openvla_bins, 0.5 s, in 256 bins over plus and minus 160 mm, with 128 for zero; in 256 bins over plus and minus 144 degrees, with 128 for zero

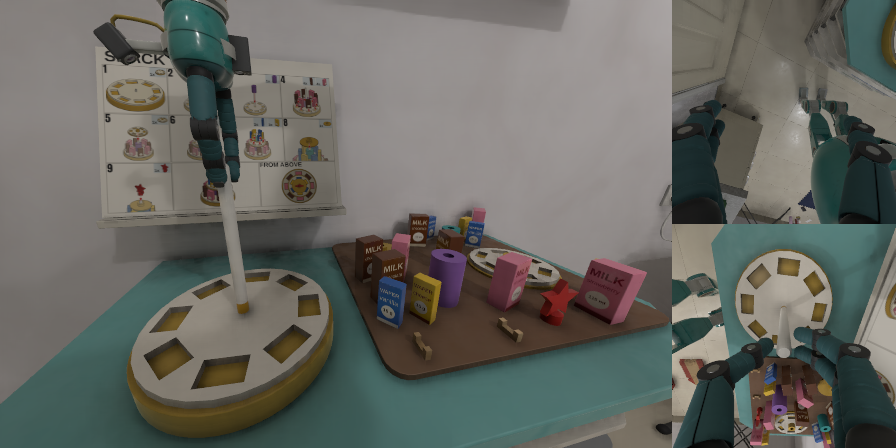R -136 -63 263, 0 95 31, -32 -30 90, 21, tips 0 -20 146, 12 18 146, -12 19 147. L -384 -23 -124, 0 95 31, 82 -18 54, 126, tips 0 75 145, 12 -74 147, -12 -74 147. Base. Head -35 18. Camera 263, 0 -95 -31

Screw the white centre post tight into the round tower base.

128 128 128 128 74 111 43 128 128 128 128 128 128 128 128 128 128 128 128 128 128 128 255 128 128 128 128 128 128 128 128 128 128 128 128 128 128
